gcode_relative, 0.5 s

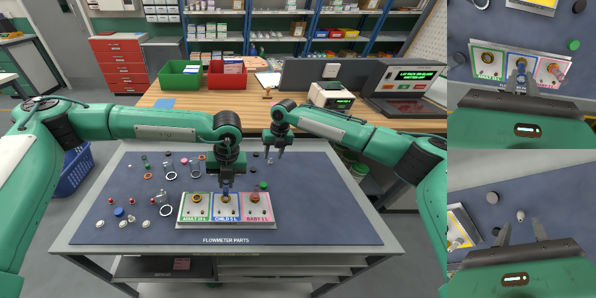R 683 -208 63, -1 1 -100, 0 -100 -1, 46. L 487 -8 127, 0 0 -100, -1 -100 0, 19. Base. Head 0 41. Camera 141 -1 577, 75 0 -66, 0 -100 0

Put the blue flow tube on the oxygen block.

T2 G91 G1 X-0.3 Y-0.5 Z-23.8 A0.0 B0.0 C0.0 S14.5
